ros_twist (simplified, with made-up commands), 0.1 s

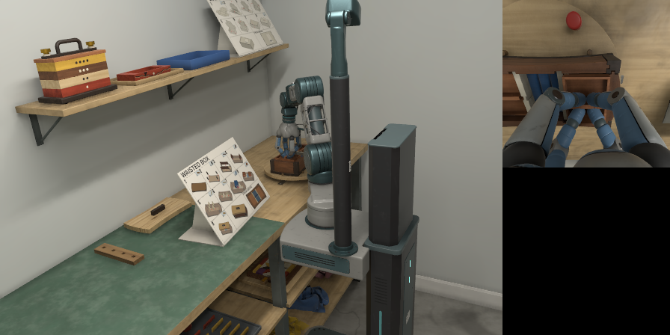R 439 -439 113, 10 -1 -100, 71 71 6, 11, tips 0 -14 157, 14 0 157, 0 16 157, -16 0 157. Base. Camera -527 1327 817, 52 -78 -35, -85 -52 -9

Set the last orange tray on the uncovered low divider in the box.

twist: {linear: {x: -0.002, y: 0.000, z: -0.026}, angular: {x: 0.00, y: 0.00, z: 0.00}}
gripper: {position: 0.000}
thumb: {thumb_x: 0.000, thumb_y: 0.000, thumb_z: 0.000}
index: {index_x: 0.000, index_y: 0.000, index_z: 0.000}
middle: {middle_x: 0.000, middle_y: 0.000, middle_z: 0.000}
ring: {ring_x: 0.000, ring_y: 0.000, ring_z: 0.000}
cmd_vel: {linear: {x: 0.000, y: 0.000}, angular: {z: 0.00}}
